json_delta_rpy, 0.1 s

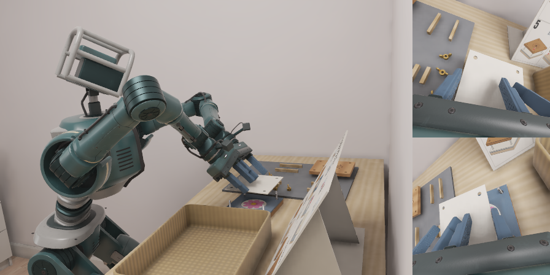R 495 -51 90, 67 3 -74, -35 -87 -35, 38. L 529 36 92, 68 -34 -65, -34 -93 13, 71. Base. Camera 563 -1142 493, -16 96 -22, 99 14 -9

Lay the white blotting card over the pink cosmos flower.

{"right": {"position": {"x": -14.4, "y": -6.0, "z": -2.6}, "rotation": {"roll": -0.1, "pitch": -0.1, "yaw": -0.2}, "grip": 0.32}, "left": {"position": {"x": -14.0, "y": -6.3, "z": -3.0}, "grip": 0.63}}
